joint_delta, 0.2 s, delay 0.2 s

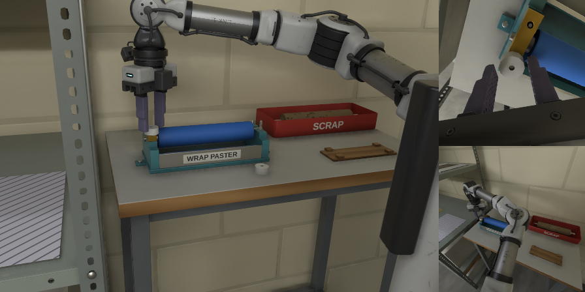R joints -17 106 -87 76 -75 96 41, 562 497 101, -1 1 -100, 81 -58 -1, 37. Torso joints 554. Camera -228 385 350, 94 -4 -35, -3 -100 3

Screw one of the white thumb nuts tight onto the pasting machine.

R500478528502472519005500
